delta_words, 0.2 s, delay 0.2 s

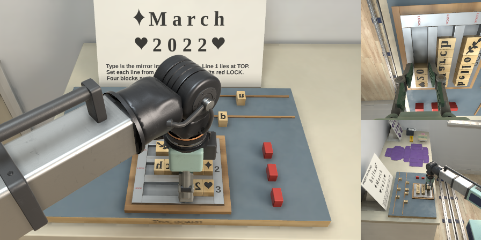R 5 528 350, 0 100 0, 2 0 100, 34. Camera 584, -1 72 70, 100 1 0

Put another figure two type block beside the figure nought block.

R left 1 up 29 away 30
